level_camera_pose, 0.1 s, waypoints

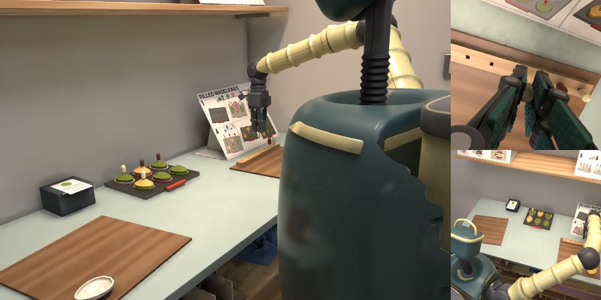R 119 387 1568, 0 100 0, 57 0 82, 10. Base. Camera 514, -1 29 96, 100 5 0
R530597642500600500557500582010 B500500500

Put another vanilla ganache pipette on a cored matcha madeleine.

R512593631500600501557499582008
